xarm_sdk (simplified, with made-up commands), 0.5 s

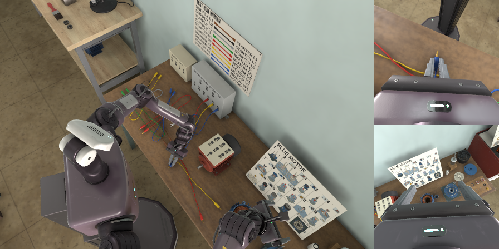R 592 -271 525, 68 0 -73, 0 -100 0, 110. L 320 225 23, -43 -36 -83, -64 77 0, 11. Base. Camera 251 -364 1520, 13 47 -87, 96 -26 0
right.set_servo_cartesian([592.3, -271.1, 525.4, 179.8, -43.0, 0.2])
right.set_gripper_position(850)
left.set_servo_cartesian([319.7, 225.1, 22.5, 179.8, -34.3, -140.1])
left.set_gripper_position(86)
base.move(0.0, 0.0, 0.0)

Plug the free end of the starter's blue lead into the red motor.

right.set_servo_cartesian([592.2, -271.3, 525.5, 179.7, -43.0, 0.2])
left.set_servo_cartesian([352.4, 243.2, 100.3, 187.5, -24.8, -151.9])
left.set_gripper_position(4)
base.move(0.2, 0.1, 0.0)
